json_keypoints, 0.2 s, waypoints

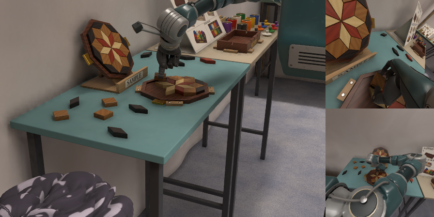R 510 -173 31, 10 6 -99, 37 -93 -2, 20, tips 17 22 107, 17 69 108, 7 45 62, -10 43 56, -22 42 51. Base. Camera -24 1041 479, 37 -85 -39, -92 -40 1
{"arm": {"points": [498.0, -179.9, 150.7, 502.6, -154.2, 31.8, 517.6, -191.7, 31.1], "thumb": [17.0, 21.8, 107.2], "index": [16.9, 69.2, 107.9], "middle": [6.6, 45.3, 62.5], "ring": [-10.4, 43.2, 55.7], "little": [-21.9, 41.5, 51.3]}, "base": [0.0, 0.0, 0.000]}

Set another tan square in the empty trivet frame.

{"arm": {"points": [497.0, -180.0, 144.0, 504.8, -161.0, 25.1, 514.2, -184.3, 24.6], "thumb": [16.3, 27.6, 104.4], "index": [18.1, 61.5, 104.9], "middle": [6.6, 44.4, 63.0], "ring": [-10.6, 43.6, 55.4], "little": [-21.0, 40.5, 52.0]}, "base": [-0.7, -0.5, 0.000]}
